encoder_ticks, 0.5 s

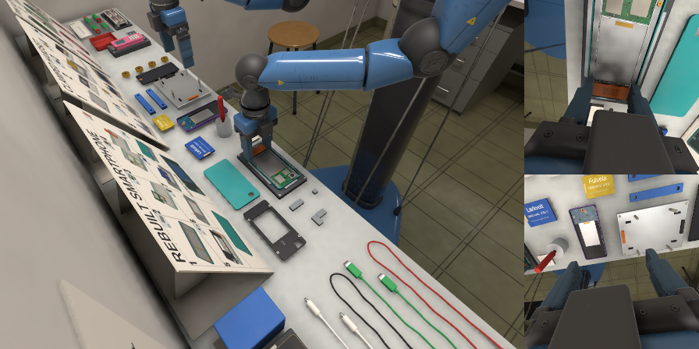R joints 27 4 111 0 -114 -27, 404 -382 185, 0 0 -100, 0 -100 0, 94. L joints -47 12 72 0 -85 136, 372 -93 33, 0 0 -100, 100 -1 0, 50. Torso joints 786. Base. Camera 693 349 605, -38 -50 -78, -78 63 -2
2357,2089,3308,2048,747,1739,94,1518,2187,2871,2048,1083,3595,50,786,0,0,2048

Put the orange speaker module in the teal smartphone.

2357,2089,3308,2048,747,1739,94,1518,2187,2870,2048,1084,3595,65,786,0,0,2048
